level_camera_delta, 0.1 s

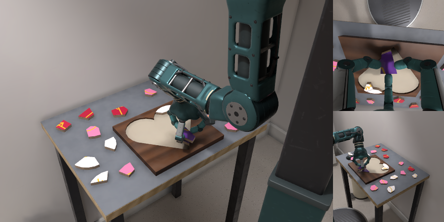R 54 679 776, -4 100 8, -98 -2 -20, 31, tips 0 -27 136, 20 12 137, -18 11 136. Base. Camera 731, 0 61 80, 100 0 0

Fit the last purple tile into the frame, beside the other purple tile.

R484509491494468496485t500506497i493493495m504497497 B500500500
